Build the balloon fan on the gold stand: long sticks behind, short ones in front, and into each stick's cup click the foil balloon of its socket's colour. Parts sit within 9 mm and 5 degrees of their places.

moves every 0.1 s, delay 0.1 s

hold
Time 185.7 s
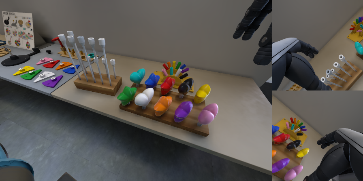C544 R547515293500600500544500590096t515488623i523605624m506606625e594489231 L447491333500600500456500410096t515512623i524395624m506394625e398502296 E527543

hold
Li501500500
Li502500500m501500500
Lm502500500
Li502500500
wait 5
Ri501500500
Ri502500500m501500500
Rm502500500
Rm502500500
hold
Ri501500500
hold
Ri501498501 Li500502501
R505499497501500499500t500505501i500491501m500494500 L506500502502500499500t500495501i500509501m500506500
R513499491503500499500t500511501i500486501m500488500 L515501504505500497500t500489501i500514501m500512500
R523497484505500498500t500512501i500488500m500488500 L526502507510500495500t500488501i500512500m500512500e503506508
R532496478507500497500t500513500i500490499m500488500 L536502509513500494500t500487500i500510499m500512500
R537495474509500495500t500512500i500489500m500488500 L539502511514500493500t500488500i500511500m500512500
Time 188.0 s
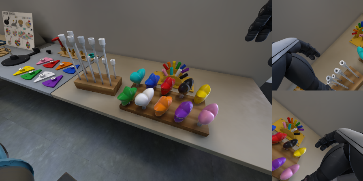C544 R553514290502600504544496589082t515497624i524592626m506596625e599490226 L453491335504600508456509411082t515503624i524408626m506404625e399503298 E527543

R540495472509500495500t500512500i500488500m500488500 L537502510514500493500t500488500i500512500m500512500
R541494471509500495500t500513500i500487500m500488500 L529502508511500494500t500487500i500513500m500512500e505508509
R540495471509500495500t500511500i500490500m500488500e524521455 L521502506508500495500t500489500i500510500m500512500e506507509
R537496474508500495500t500510500i500495500m500495500 L512502504t500490500i500505500m500505500
R531496477507500496500t500502500i500497500m500495500 L504500501502500499500t500498500i500503500m500505500
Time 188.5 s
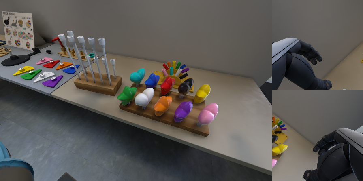C544 R574511275510597522543476587046t515515624i524575625m506578625e614499205 L471492340514595529458533415046t515485624i524425625m506422625e402506302 E527543

R524497483505500497500t500502500m500497500 Lt500498500m500503500
R518498488504500498500t500503499i500497499m500497499 Lt500497500i500503500
R511499493502501498500t501515497i499492499m500492498 Lt501485497i499508499m500507498
R504499497t500503500i500499500m500498500 Lt500497500i500501500m500502500
R500499500500500500500t501510498i499496499m500494499 Lt500502500i500498500m501500500
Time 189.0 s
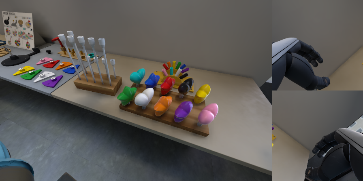C544 R586510267515594531542466584033t515523624i524570625m506572625e619508192 L472492341515594531459535416033t515477624i524430625m506428625e402506303 E527543

Rt499493502i500505501m500503501
hold
R500498500t499493501i501504501 L500499499m500499500
R499494499t500497500e500497503 L499494499e503498503
R499489498e501494505 L499488499e505495504
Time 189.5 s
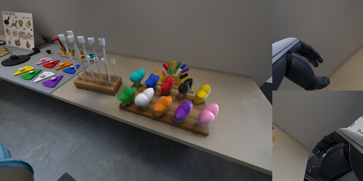C544 R586509267515594531542466584035t515522625i523572625m506572625e619508192 L472492341515594531459534416035t515479624i524428625m507428625e402506303 E527543

R499484498e500489505 L500484498e505490503
R499480499e499486505 L500480498e505486502
R499476499501500499500e498483505 L499476499e506483501
R500474500e497482504 L499474500501500500500e506481500
R500477500500500500500e497482502 L500477500e504481499
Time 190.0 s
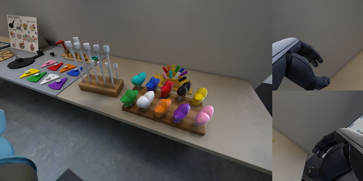C544 R588508271516594532541465584035t515522624i524572625m506572625e621511199 L474491344515594531459535416036t515479624i524428625m507428625e408508308 E527543

R500478500e497482501 L500479500e503481498
R500479500e497482500 L500479500e503481498
R500479500e497482500 L500478500e503481497
R500480500e497483500 L501480500e503482497
R500483500e498485500 L501483500e502484498
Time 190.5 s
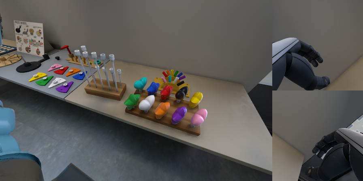C544 R590508276516594532542465584035t515522624i524572625m506572625e622512204 L476490349515594532459535416036t515479624i524428625m507428625e412510312 E527543

R500482501e498484500 L500482500e502483498
R500481500e498483499 L500480500e501482497
R500480500e497482499 L500479500e502481497
R500480500e497483500 L500480500e503482498
R500481501e498484500 L500482501e503483498
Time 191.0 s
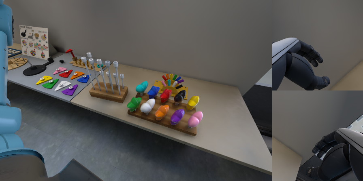C544 R593508280516594531542465584035t515522624i524572625m506572625e623514209 L478490353516594532459535416036t515479624i524428625m507428625e416511315 E527543

R501482501e498484500 L500483501e502484498
R501481500e498483500 L500481500e502483498
R500479500e497482501 L500479500e503480498
R500478500e497481502 L501478501e504480498
R500479501e497482501 L501479501e504481498
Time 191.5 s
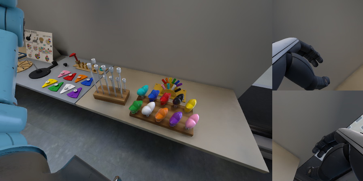C544 R595509284516594531542465584035t515522624i524572625m506572625e623516213 L480491357515594532459535416036t515479624i524428625m507428625e419512318 E527543

R500482501e498484501 L500482501e503483498
R500483501e498485502 L500483501499500500500e504484499
R501481501500500500500e498484503 L501481501e505483499
R501482501e498485503 L501482501e504484500
R500486501e499487502 L500486501e502487500
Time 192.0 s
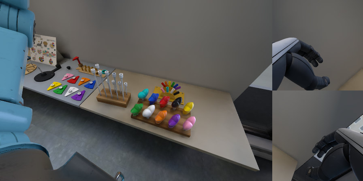C544 R597509288515594531542465584035t515522624i524572625m506572625e624518217 L482492361516594531459535416036t515479624i524428625m507428625e423514321 E527543

R500492501e499493503 L500492501e503493501
Re499499505 L501497501e505498502
R501499501499500500500 Le505501502
hold
hold
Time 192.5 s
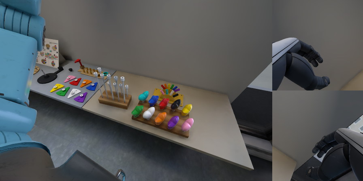C544 R598512290515594531542466584035t515522624i524572625m506572625e624522220 L484494364515594531459534416036t515479624i524428625m507428625e425517323 E527543

R499499499
hold
B504504506
B513511518
B523520533
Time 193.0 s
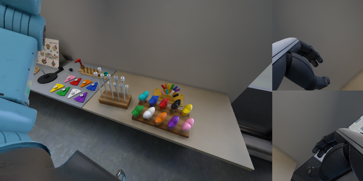C544 R598511290515594531542466584035t515521624i524572625m506572625e624522221 L483494363515594531459535416036t515479624i524428625m507428625e425517324 E527543

B531529545
B538536555
B542540561
B543541563
B541540562
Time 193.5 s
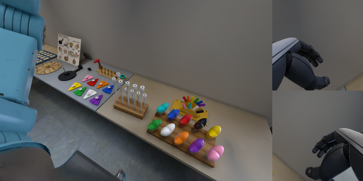C544 R598511290515594531541466584035t515521624i524572625m506572625e624522221 L483494364515594531459535416036t515479624i524428625m507428625e425517323 E527543

B538537557
B533531548
B525524537
B515515524
B506505509
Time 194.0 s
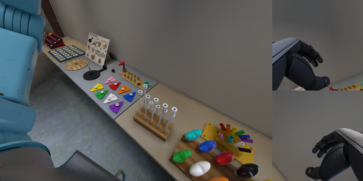C544 R598511290516594530541466584036t515521624i524572625m506572625e624521220 L483494364516594531459534416036t515479624i524428625m507428625e426517322 E527543

hold
hold
hold
hold
hold
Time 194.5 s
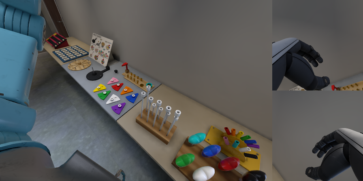C544 R598511290515594531542466584036t515521624i524572625m506572625e624522221 L483494363515594531459535416036t515479624i524428625m507428625e425517324 E527543

hold
hold
hold
hold
E492501
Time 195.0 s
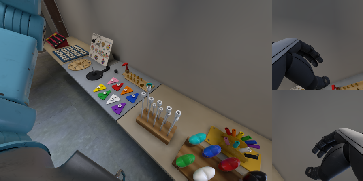C544 R598511290515594531541466584036t515521624i524572625m506572625e624522221 L483494363515594531459535416036t515479624i524428625m507428625e426517323 E527543

E468504
E435507
E405511
E388512
E389512
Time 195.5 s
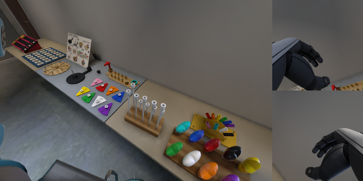C545 R581511311508594533521466592036t515521624i524572625m506572625e622521249 L453493357508594534479535409036t515479624i524428625m507428625e406516304 E513545

E408510
E441507
hold
hold
hold
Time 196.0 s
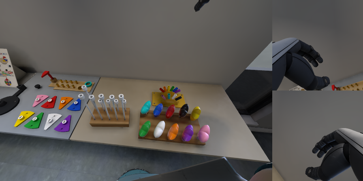C548 R536510339493594533479466592036t515521624i524572625m506572625e601520301 L401492324493594534521535408036t515479624i524428625m507428625e382515256 E488548

hold
hold
hold
R492508498499501500500e498497500
R484517495497503500500e496494501
R474525492495504500500e493488501
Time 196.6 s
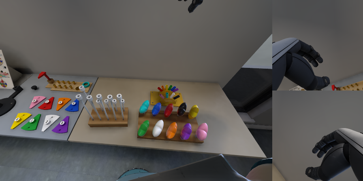C548 R533512338493594532479467592036t515521624i524572625m506572625e599519303 L400492323492594534522535409036t515479624i524428625m507428625e381515255 E487548

R467532490494505500500e487483502
R464537488493505499500e482480503
R463538488493505499500e476481506
R463538488493506500500e471482507
R462538488493506500500e465487510
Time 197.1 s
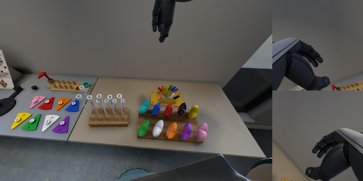C548 R515531332497598522488478597036t515521624i524572625m506572625e591511304 L400492323492594534522535409036t515479624i524428625m507428625e381515255 E487548

R462538489493506500500e462490510
R462539489493506500500e459492509
R463539488493506500500e458500511
R464538488493506500500e454509512
R465540489494505500500e456515511
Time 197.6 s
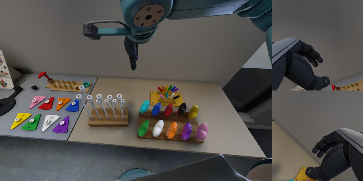C548 R495552325499600509499491600036t515521624i524572625m506572625e570506310 L400492323492594534522535409036t515479624i524428625m507428625e381515255 E487548

R467541490494505500500e459516508
R474540492495504500500
R482536494497503501500
R491528497
R497520499499500500500
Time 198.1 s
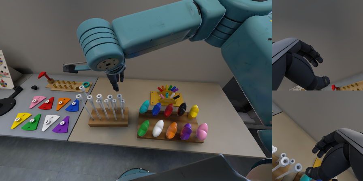C548 R481572321500600500507500600036t515521624i524572625m506572625e550515314 L400492323492594534522535409036t515479624i524428625m507428625e381515255 E487548

R500511500
hold
hold
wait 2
R500508500
R500517500
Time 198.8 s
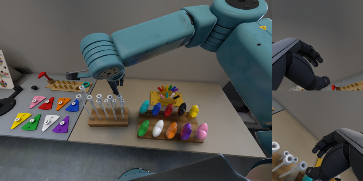C548 R481576320500600500507500600036t515521624i524572625m506572625e549518315 L400492323492594534522535409036t515479624i524428625m507428625e381515255 E487548

R499524500501500501500
R499526500
R500522500e498510502
R500517500e498506501
R500509500
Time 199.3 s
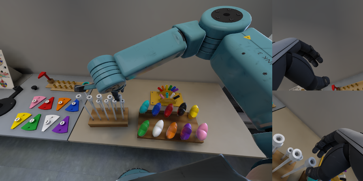C548 R481587321499600501507499600036t515521624i524572625m506572625e548524316 L400492323492594534522535409036t515479624i524428625m507428625e381515255 E487548

hold
hold
Rt500503500i500497500m500498500
Rt500505500i500495500m500495500
Rt500505500i500495500
Rt500504500i500495500m500495500
